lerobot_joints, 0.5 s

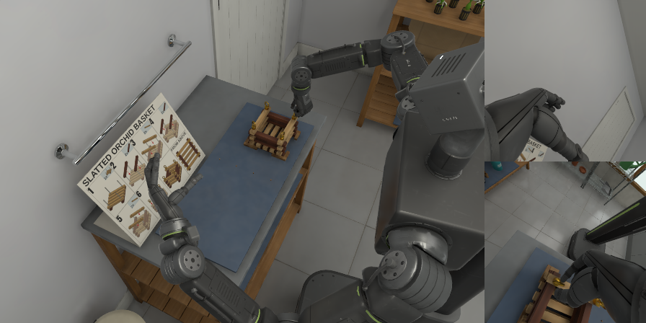R joints 46 80 -66 94 84 -76 -144, 411 -486 151, 47 -20 -86, -80 31 -51, 5, tips 12 27 104, 13 53 106, 5 37 62, -8 34 55, -18 33 50. L joints 33 23 -6 100 104 -45 29, 567 115 510, -7 -99 15, -95 2 -30, 81, tips 13 10 103, 18 -89 104, 3 -89 105, -11 -90 102, -24 -88 86. Torso joints 804. Base. Camera 280 551 1195, 19 -57 -80, -95 -30 0
{"right_j1.pos": 45.5, "right_j2.pos": 79.7, "right_j3.pos": -66.4, "right_j4.pos": 94.1, "right_j5.pos": 83.7, "right_j6.pos": -75.6, "right_j7.pos": -144.5, "right_grip.pos": 7, "right_thumb_x.pos": 12.3, "right_thumb_y.pos": 26.5, "right_thumb_z.pos": 104.3, "right_index_x.pos": 12.8, "right_index_y.pos": 52.6, "right_index_z.pos": 105.5, "right_middle_x.pos": 5.4, "right_middle_y.pos": 36.7, "right_middle_z.pos": 62.4, "right_ring_x.pos": -7.9, "right_ring_y.pos": 34.0, "right_ring_z.pos": 55.2, "right_little_x.pos": -17.9, "right_little_y.pos": 32.6, "right_little_z.pos": 50.0, "left_j1.pos": 32.8, "left_j2.pos": 22.6, "left_j3.pos": -5.9, "left_j4.pos": 99.8, "left_j5.pos": 103.8, "left_j6.pos": -44.6, "left_j7.pos": 29.1, "left_grip.pos": 100, "left_thumb_x.pos": 12.6, "left_thumb_y.pos": 10.3, "left_thumb_z.pos": 103.3, "left_index_x.pos": 17.8, "left_index_y.pos": -89.0, "left_index_z.pos": 104.3, "left_middle_x.pos": 3.3, "left_middle_y.pos": -89.5, "left_middle_z.pos": 105.3, "left_ring_x.pos": -10.6, "left_ring_y.pos": -90.1, "left_ring_z.pos": 102.1, "left_little_x.pos": -23.6, "left_little_y.pos": -87.9, "left_little_z.pos": 85.7, "t1.pos": 804.2, "forward.pos": 0.0, "left.pos": 0.0, "turn_left.pos": 0.0}

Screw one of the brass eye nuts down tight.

{"right_j1.pos": 43.3, "right_j2.pos": 76.8, "right_j3.pos": -65.5, "right_j4.pos": 89.2, "right_j5.pos": 86.8, "right_j6.pos": -68.1, "right_j7.pos": -101.0, "right_grip.pos": 7, "right_thumb_x.pos": 12.1, "right_thumb_y.pos": 26.4, "right_thumb_z.pos": 104.3, "right_index_x.pos": 12.3, "right_index_y.pos": 52.6, "right_index_z.pos": 105.5, "right_middle_x.pos": 5.4, "right_middle_y.pos": 36.7, "right_middle_z.pos": 62.5, "right_ring_x.pos": -8.0, "right_ring_y.pos": 34.1, "right_ring_z.pos": 55.3, "right_little_x.pos": -17.7, "right_little_y.pos": 32.7, "right_little_z.pos": 50.5, "left_j1.pos": 32.8, "left_j2.pos": 22.5, "left_j3.pos": -5.9, "left_j4.pos": 99.6, "left_j5.pos": 103.8, "left_j6.pos": -44.7, "left_j7.pos": 29.1, "left_grip.pos": 100, "left_thumb_x.pos": 12.6, "left_thumb_y.pos": 10.3, "left_thumb_z.pos": 103.3, "left_index_x.pos": 17.8, "left_index_y.pos": -89.0, "left_index_z.pos": 104.3, "left_middle_x.pos": 3.3, "left_middle_y.pos": -89.5, "left_middle_z.pos": 105.3, "left_ring_x.pos": -10.6, "left_ring_y.pos": -90.1, "left_ring_z.pos": 102.1, "left_little_x.pos": -23.6, "left_little_y.pos": -87.9, "left_little_z.pos": 85.7, "t1.pos": 804.3, "forward.pos": -0.1, "left.pos": 0.1, "turn_left.pos": 0.0}
